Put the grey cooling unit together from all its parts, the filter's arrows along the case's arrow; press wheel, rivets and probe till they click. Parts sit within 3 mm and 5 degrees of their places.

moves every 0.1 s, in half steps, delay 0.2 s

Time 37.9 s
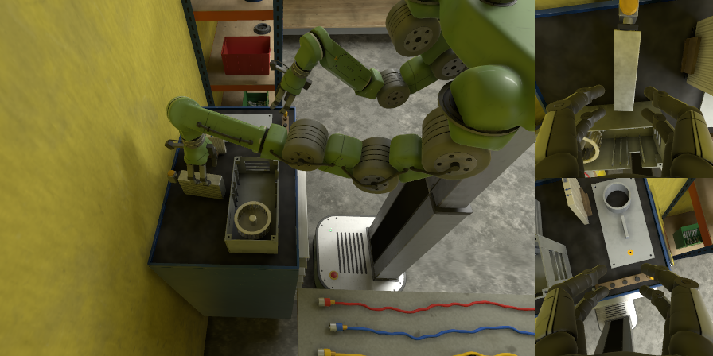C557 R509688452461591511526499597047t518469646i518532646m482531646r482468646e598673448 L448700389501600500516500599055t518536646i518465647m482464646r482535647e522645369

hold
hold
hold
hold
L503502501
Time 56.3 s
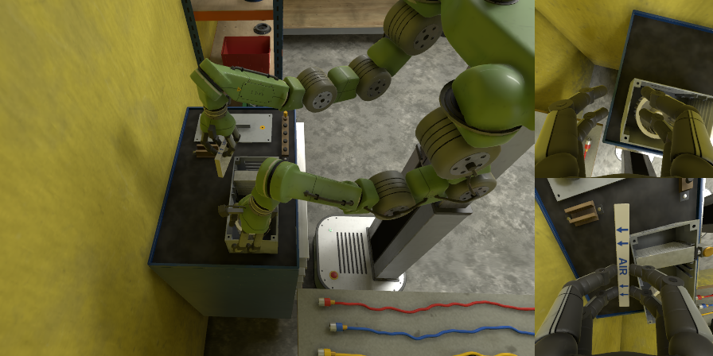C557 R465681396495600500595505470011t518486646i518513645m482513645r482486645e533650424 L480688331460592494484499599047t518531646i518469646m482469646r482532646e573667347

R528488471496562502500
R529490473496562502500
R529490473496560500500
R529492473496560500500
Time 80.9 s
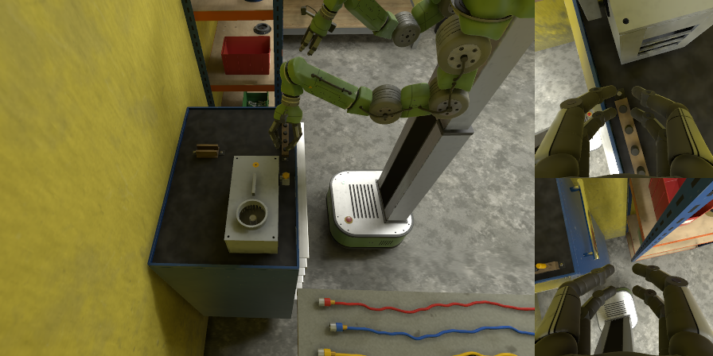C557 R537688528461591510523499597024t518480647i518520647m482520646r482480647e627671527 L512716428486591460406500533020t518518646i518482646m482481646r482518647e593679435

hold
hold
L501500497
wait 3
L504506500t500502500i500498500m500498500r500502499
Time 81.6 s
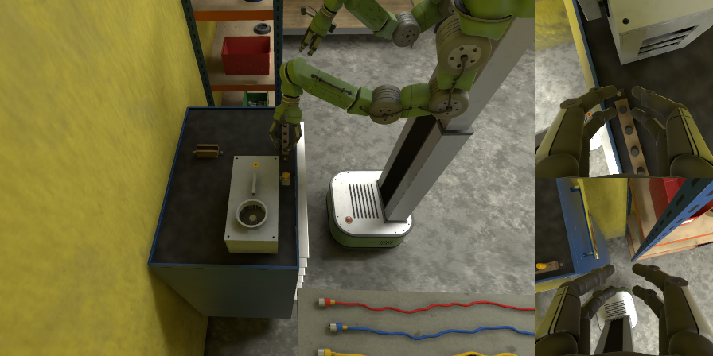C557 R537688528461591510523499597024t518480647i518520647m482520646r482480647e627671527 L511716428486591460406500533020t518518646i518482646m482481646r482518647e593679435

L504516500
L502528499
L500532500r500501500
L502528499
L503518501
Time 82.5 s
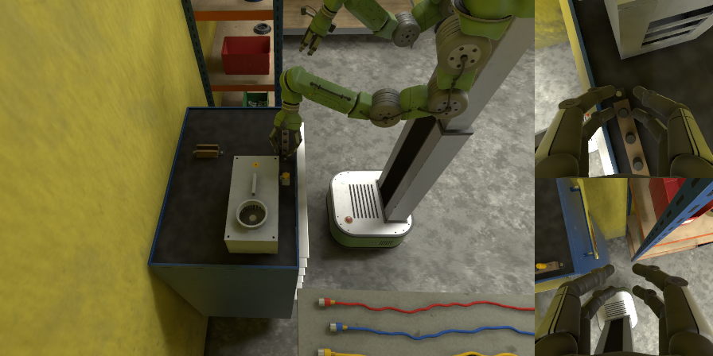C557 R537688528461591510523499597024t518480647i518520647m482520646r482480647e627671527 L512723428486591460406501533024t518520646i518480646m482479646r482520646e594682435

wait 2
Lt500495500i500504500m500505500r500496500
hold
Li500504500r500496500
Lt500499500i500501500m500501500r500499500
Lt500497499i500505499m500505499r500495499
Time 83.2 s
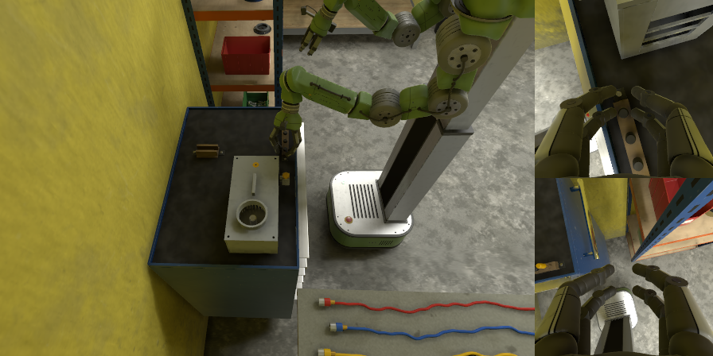C557 R537688528461591510523499597024t518480647i518520647m482520646r482480647e627671527 L512723428486591460406501533018t518516646i518482646m482483647r482518646e594682435

Lt500498500i500501500m500502500r500499500
Li500502499m500503499r500498499
Lt500496499i500506498m500508497r500493498
L502492499t500493497i500511496m500512495r500488495
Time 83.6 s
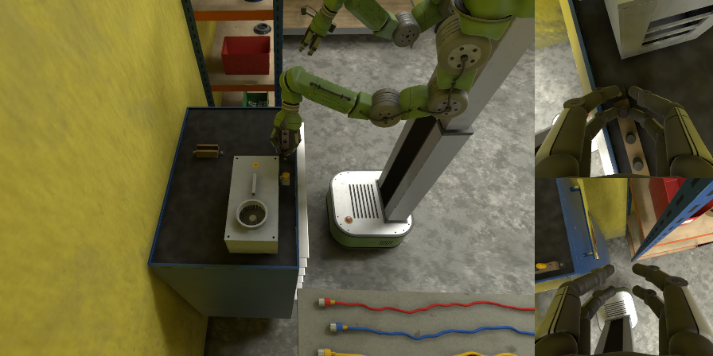C557 R537688528461591510523499597024t518480647i518520647m482520646r482480647e627671527 L512723428486591460406501533012t518513646i518486646m482485647r482516646e594682435

L502482499m500513495
L501468497t500504502i500495503m500500501r500499501
L496454497500504500500
L485444490500510500500t500505502i500493503m500500501
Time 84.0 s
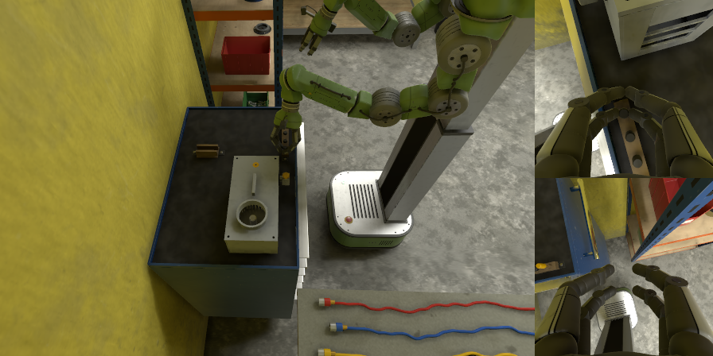C557 R537688528461591510523499597024t518480647i518520647m482520646r482480647e627671527 L512721428486591460406501533000t518508644i518494643m482487646r482514645e594681435

L469438481500516500500
L450438471500520500500r500498500
L433442461500524500500
L421448452500526500500r500498499
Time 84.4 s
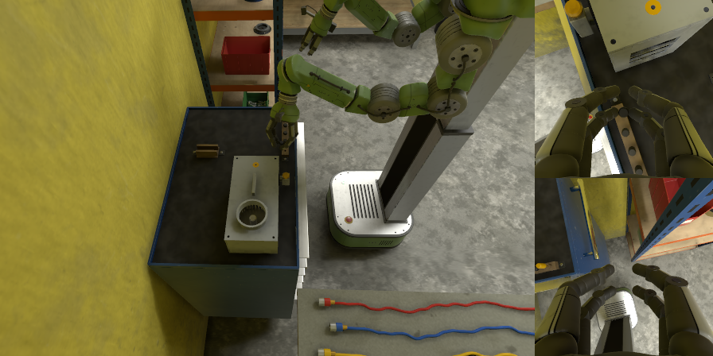C557 R537688528461591510523499597024t518480647i518520647m482520646r482480647e627671527 L507710425483591461409501541011t518514647i518486647m482485647r482515647e591677435

L415454449501528502500m500502499r500497499
L411458446501530502500
L411464446501530502500m500503499
L415470449499526503500
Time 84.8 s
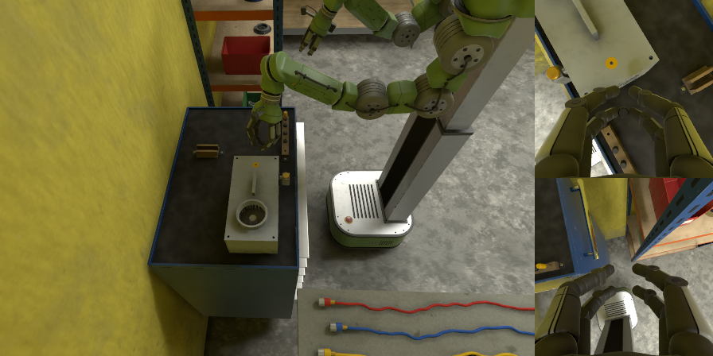C557 R537688528461591510523499597024t518480647i518520647m482520646r482480647e627671527 L490700416477591465418501557012t518514647i518486647m482485647r482514647e578670432

L423480455499522503500
L443492467499516503500m500503499r500497499
L467506482m500504499
L487512493501504502500
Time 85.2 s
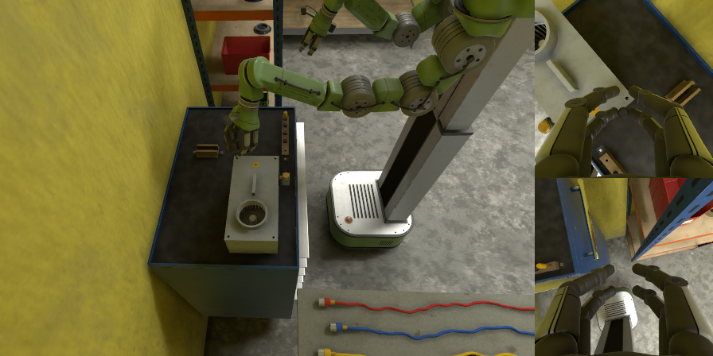C557 R537688528461591510523499597024t518480647i518520647m482520646r482480647e627671527 L472695406472591470429501570012t518514647i518486647m482485647r482514647e565662427

hold
Lr500497498
Lm500504498
hold
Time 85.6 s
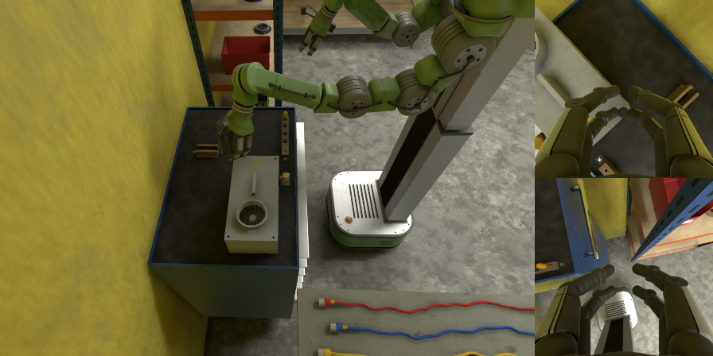C557 R537688528461591510523499597024t518480647i518520647m482520646r482480647e627671527 L469696404470591471431501572012t518514647i518486647m482485647r482514647e562661426

hold
Lr500496499
L503500501m500504499
L504502500498500501500
L504506500
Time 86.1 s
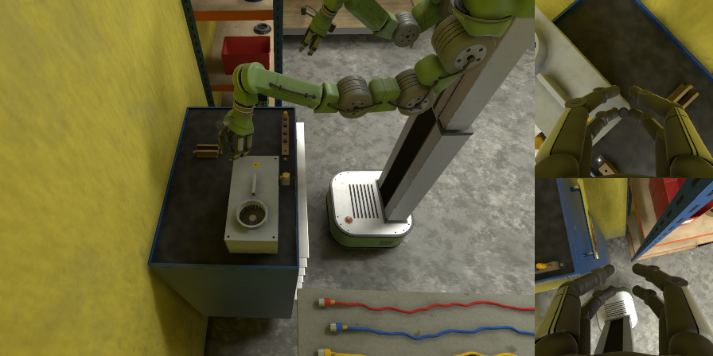C557 R537688528461591510523499597024t518480647i518520647m482520646r482480647e627671527 L469696404470591471431500572012t518514647i518486647m482486646r482515646e562661426

L504510500r500495499
L503514501
L503516501
L503516501
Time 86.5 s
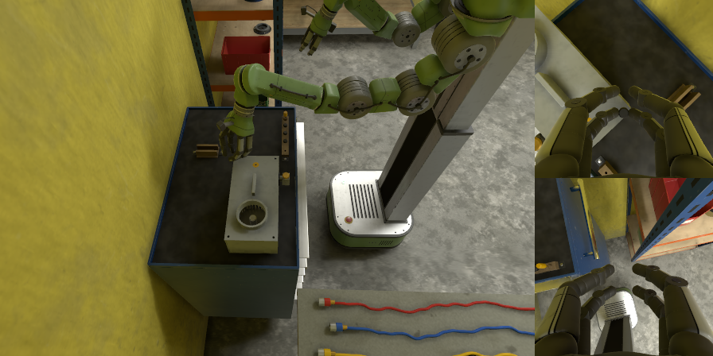C557 R537688528461591510523499597024t518480647i518520647m482520646r482480647e627671527 L469698404470590470431501572012t518514647i518486647m482486647r482514647e563662426

L503510501
hold
Lm500505498
hold
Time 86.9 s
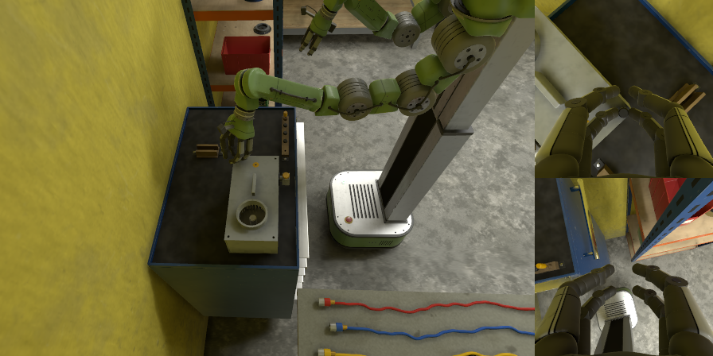C557 R537688528461591510523499597024t518480647i518520647m482520646r482480647e627671527 L469701404470590470431501572012t518514647i518486647m482486647r482514647e563663426

Lt500503500i500497500m500502498r500498498
Lt500507500i500493500m500497499r500503499
Lt500506500m500496499r500504499
Lm500495499r500504499
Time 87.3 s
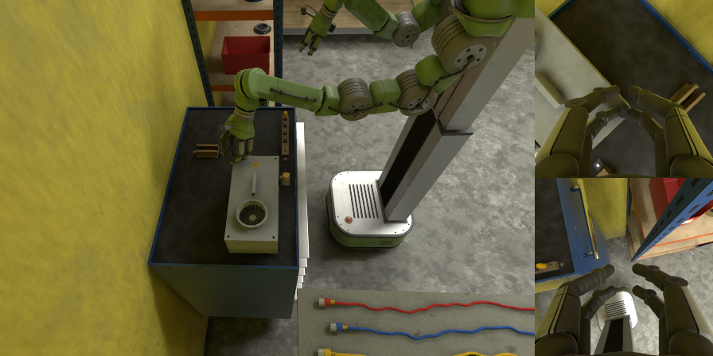C557 R537688528461591510523499597024t518480647i518520647m482520646r482480647e627671527 L469701404470590470431501572013t518514647i518486647m482486646r482514647e563663426

Lm500496500r500504500
Lm500497501r500503501
hold
L503496501
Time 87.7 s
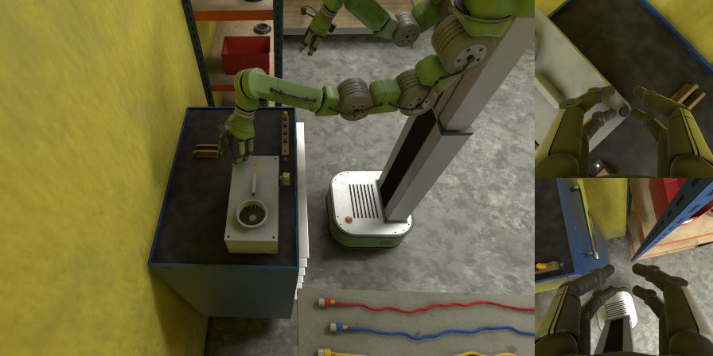C557 R537688528461591510523499597024t518480647i518520647m482520646r482480647e627671527 L469701404470590470431501572025t518520647i518479647m482481645r482519646e563663426

hold
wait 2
L503488501t500495500i500505500m500504500r500495500
L501478502
L501478502t500495500i500505500m500504500r500495500
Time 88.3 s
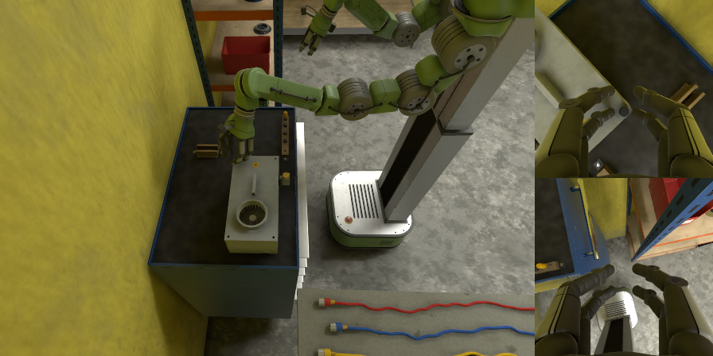C557 R537688528461591510523499597024t518480647i518520647m482520646r482480647e627671527 L469701404470590470431501572025t518520647i518479647m482479646r482521647e563663426

L503486501t500495500i500505500m500504500r500495500
Lt500495500i500505500m500504500r500495500
L502498499t500495500i500505500m500504500r500495500
L502502499t500495500i500505500m500504500r500495500
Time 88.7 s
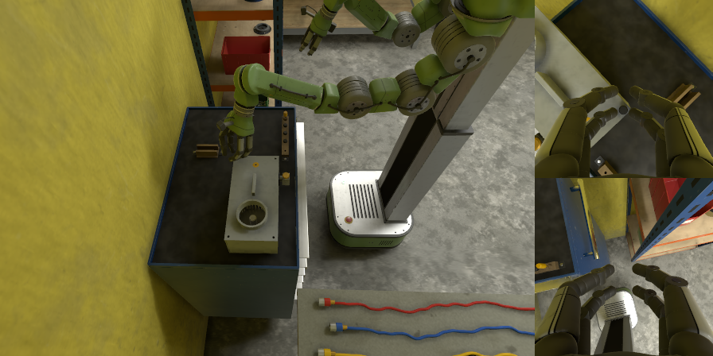C557 R537688528461591510523499597024t518480647i518520647m482520646r482480647e627671527 L469697405470590470431501572013t518514647i518485647m482484646r482515647e563662426

L503504501t500495500i500505500m500504500r500495500
L503506501t500495500i500506500m500504500r500495500
L503510501i500505500m500505500r500495500
L503522501m500505500
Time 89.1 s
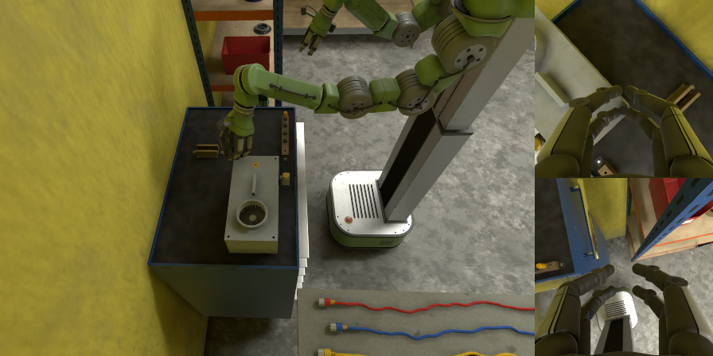C557 R537688528461591510523499597024t518480647i518520647m482520646r482480647e627671527 L469698404470590470431501572001t518508647i518491647m482488646r482509647e563662426

L503536501m500505500
L504556500500500500500t500496498i500506497m500504498r500497499
L504572500t500495498i500508497m500507497r500496499
L504574498i500507497r500496499
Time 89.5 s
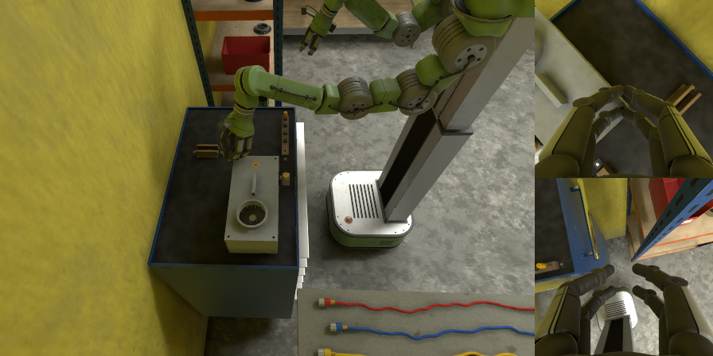C557 R537687528461591510523499597024t518480647i518520647m482520646r482480647e627671527 L469699405468590470431500572000t518506647i518493648m482490647r482505646e563663426

Li500507497m500509497
L507570496
hold
L507564496t500497498i500506497r500498502
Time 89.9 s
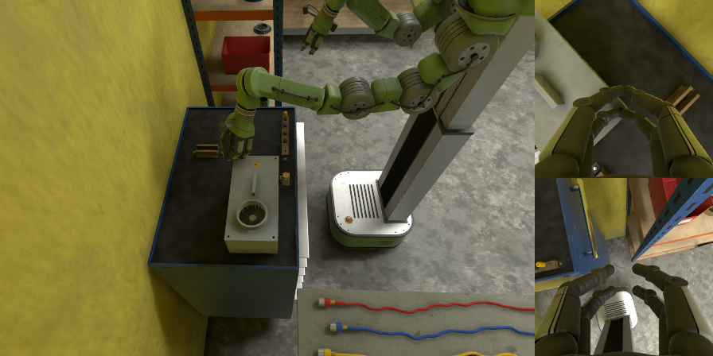C557 R538687529460591510523500597024t518480647i518520647m482520646r482480647e627671527 L468700405466589469431499572000t518506647i518494647m482487647r482503643e563664426

L507536496t500501499i500501498m500506498r500503503
L508504498t500509499i500492499m500499499r500511504
L509486500t500514500i500486500m500493500r500517504
L512474505t500513500i500486500m500491500r500518503
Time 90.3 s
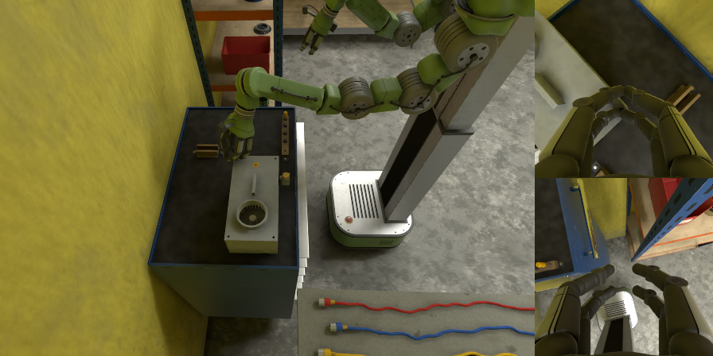C557 R538687529460591510523500597024t518480647i518520647m482520646r482480647e627672527 L469700405468590470431499572000t518506647i518494647m482487647r482503643e562663426

L532474521498494501500r500514502
L553484539500486500500t500502500i500496500m500497500r500505501
L571502555500480500500i500499500
L577512562502476499500r500499500
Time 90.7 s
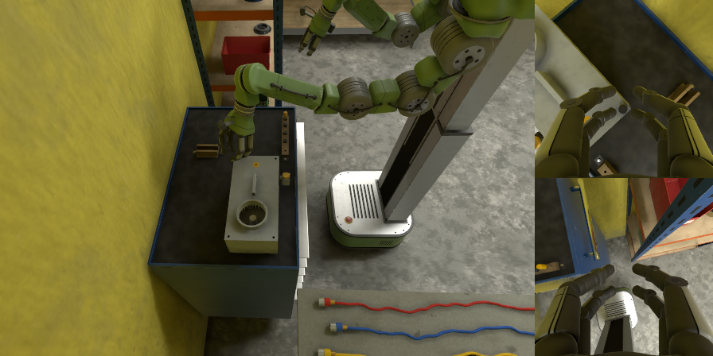C557 R536688528461592510523499597024t518480647i518520647m482520646r482480647e627671527 L471697406470590470430501571025t518521646i518480646m482480646r482520646e564663427

L582524567502474499500
Re497502499 L581526565501474497500e554516528
L581530565501472497500
L580532563501472497500
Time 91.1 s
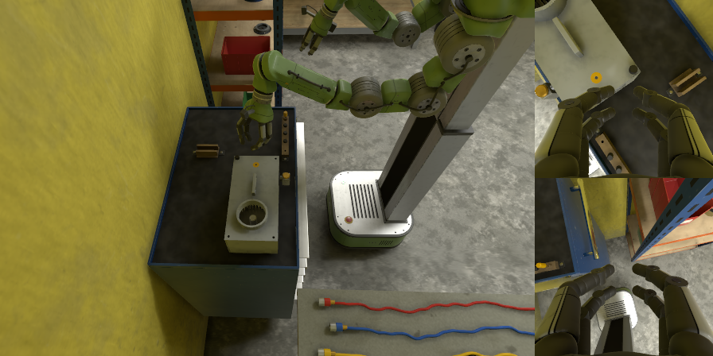C557 R537687528461591510523499597024t518480647i518520647m482520646r482480647e627671527 L486698418474590466420499560026t518521647i518479646m482480646r482521647e575668432

L579538562500474500500
L575540557500476500500
L560542547499480498500
L543544533499484498500
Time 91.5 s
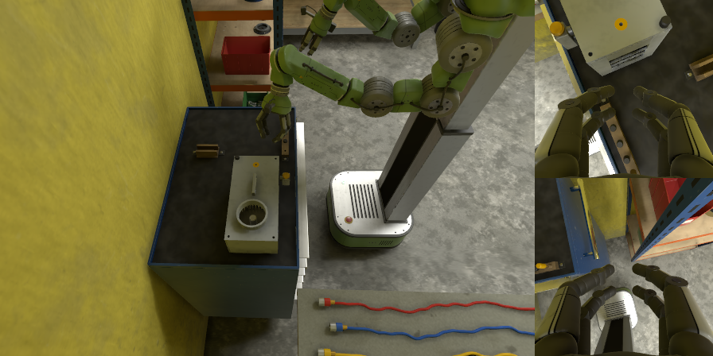C557 R537688528461591510523499597024t518480647i518520647m482520646r482480647e627672527 L502705430481591462410499544026t518521647i518479646m482480646r482521647e586672437

L524540519
L510532506500496500500
L503516501
hold
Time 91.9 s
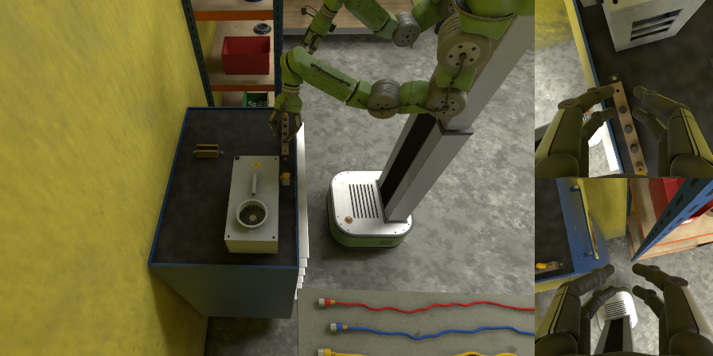C557 R537687528461591510523499597024t518480647i518520647m482520646r482480647e626672527 L512714438485590460406500534026t518521647i518479646m482480646r482521647e592676439

hold
hold
L503508501502500499500
L503518501
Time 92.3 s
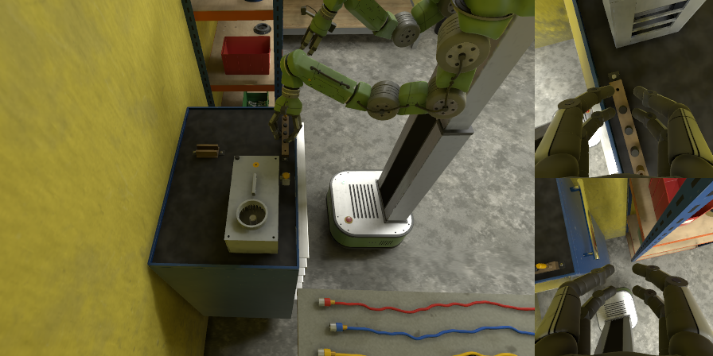C557 R537688528461591510523499597024t518480647i518520647m482520646r482480647e627672527 L512716438486590460406500533026t518521647i518479646m482480646r482521647e592677439

L502528499502500499500
L502530499
L502526499
L503518501
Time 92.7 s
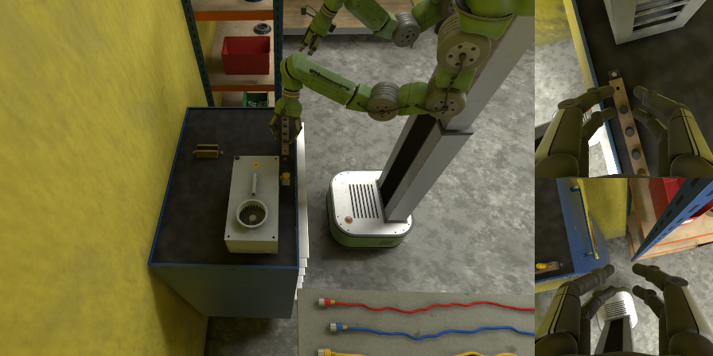C557 R537688528461591510523499597024t518480647i518520647m482520646r482480647e627672527 L512719438486591460406500533026t518521647i518479646m482480646r482521647e592679439

hold
hold
hold
Lt500495500i500504500m500505500r500495500
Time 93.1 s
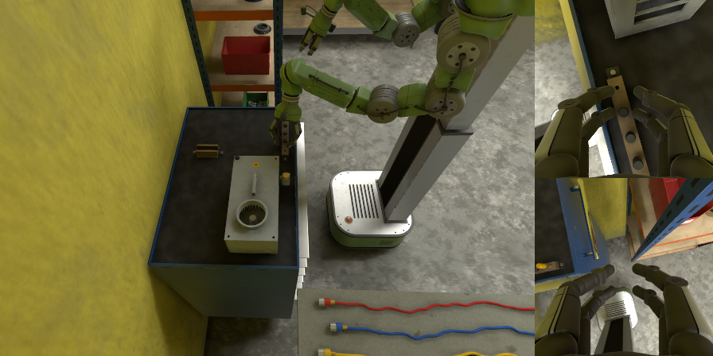C557 R537688528461591510523499597024t518480647i518520647m482520646r482480647e627672527 L512723438486591460406500533026t518521647i518479646m482480646r482521647e593681438

hold
Lt500495500i500504500r500495500
Lt500497500i500504500m500504500r500496500
Lt500497499i500504499m500504499r500496499
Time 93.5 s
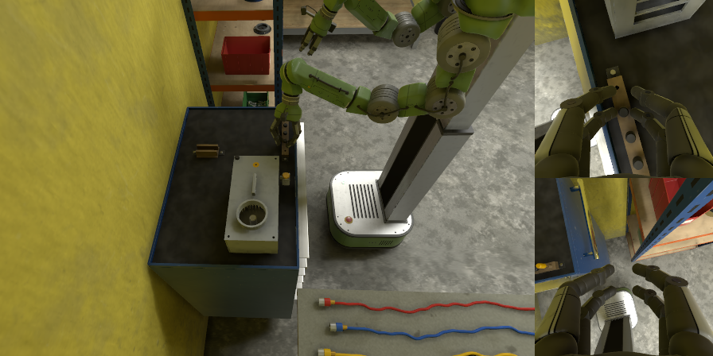C557 R537688528461591510523499597024t518480647i518520647m482520646r482480647e627672527 L512723438486591461406500533018t518516647i518482646m482483646r482517647e593681438

Lt500494498i500508497m500509497r500491497
L502494499t500492497i500512496m500513495r500487495
L502482499i500510496
L501468497500502500500t500504502i500496503m500500501r500498500
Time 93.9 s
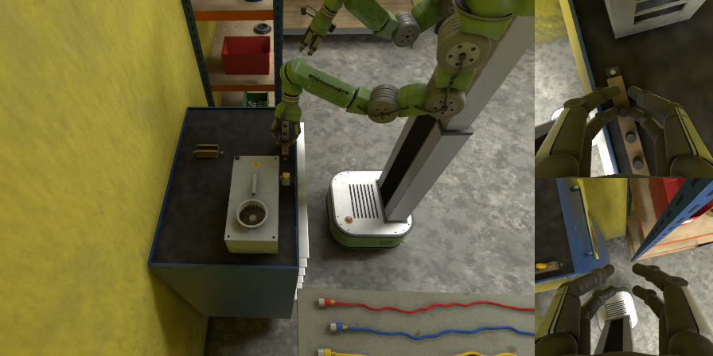C557 R537688528461591510523499597024t518480647i518520647m482520646r482480647e627672527 L512723438486591461406500533006t518511645i518489645m482485646r482515647e593681438

L500454491500506500500m500499501
L496444477500514500500i500493503m500499501
L490436457500522500500
L483436436500528500500
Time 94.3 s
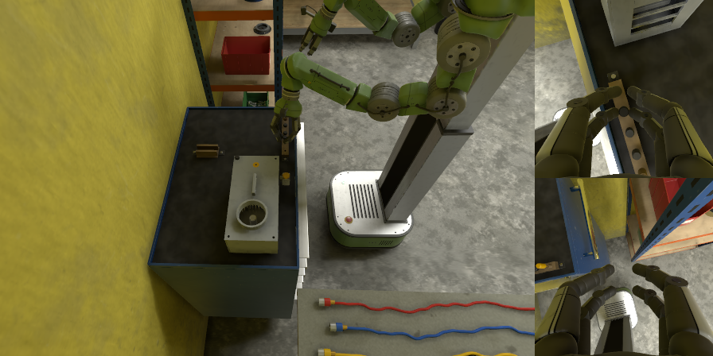C557 R537688528461591510523499597024t518480647i518520647m482520646r482480647e627672527 L512716437485591461407500536008t518512646i518488646m482486647r482515647e592678438

L478436418500532500500r500498499
L475440409500534500500m500502499
L476446406500534500500r500497499
L478456410498532501500
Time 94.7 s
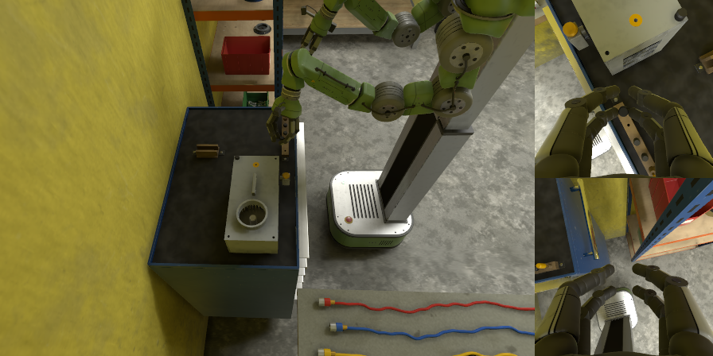C557 R537688528461591510523499597024t518480647i518520647m482520646r482480647e627672527 L507703423477591465416500555011t518513647i518486647m482485647r482515647e593674434

L482466421498526501500
L486484441498518501500
L493500467m500503499
L498508488500502500500
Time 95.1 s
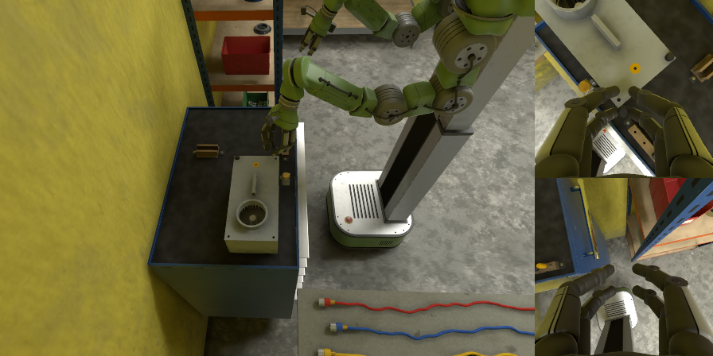C557 R537688528461591510523499597024t518480647i518520647m482520646r482480647e627672527 L502695406471591471429500571011t518513647i518486647m482485647r482514647e591671428

L501506497
hold
Lr500497499
Lm500504499
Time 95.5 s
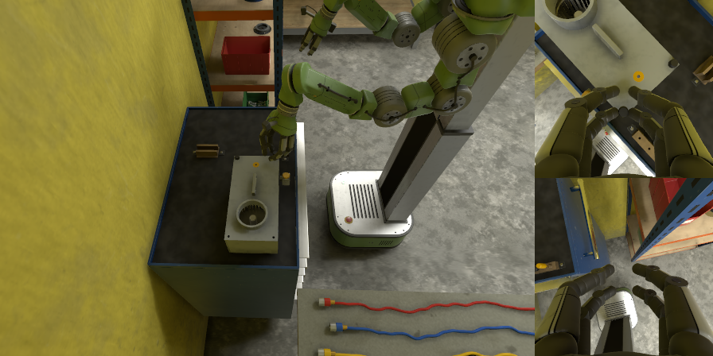C557 R537688528461591510523499597024t518480647i518520647m482520646r482480647e627672527 L501696403470591471431500572011t518513647i518486647m482485647r482514647e590672426

hold
Lm500504498
L504500503498500501500
L505502504496500500500
L506508503
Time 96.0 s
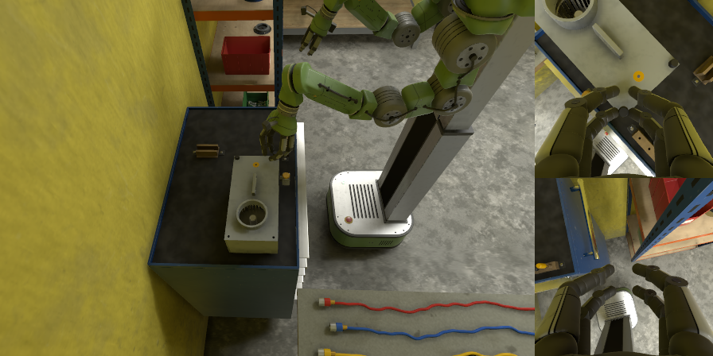C557 R537688528461591510523499597024t518480647i518520647m482520646r482480647e627672527 L501696403470591471431500572011t518513647i518486647m482486647r482514647e590672426

L503512501r500496499
L503514501
L502514499m500504499
L503514501
